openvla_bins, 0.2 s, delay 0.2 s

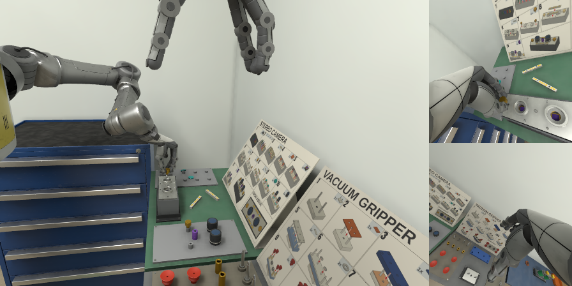R -10 -101 325, -4 95 32, 98 -2 19, 104, tips 9 -10 133, 25 112 135, 7 113 135, -11 113 131. L -172 92 971, -4 95 32, -63 23 -74, 7, tips 16 -37 135, 26 -63 136, 6 -59 134, -12 -47 60. Base. Camera 509, 4 -95 -32

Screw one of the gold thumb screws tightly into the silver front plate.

128 128 128 128 128 128 255 128 128 128 128 128 128 128 128 128 128 128 128 128 130 128 128 128 128 0 128 128 129 128 128 128 128 128 128 128 128 128 128 128 128
